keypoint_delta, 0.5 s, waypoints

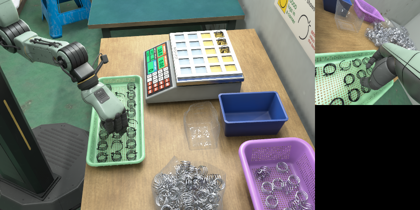R -165 774 672, 0 100 0, 71 0 -70, 21, tips 20 28 149, 20 84 150, 8 53 90, -13 48 80. Base. Camera 822, -3 71 70, 100 4 0

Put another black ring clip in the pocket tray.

R501524500503500497497500504t499504500i501496500m500500500r500500500 B500500500
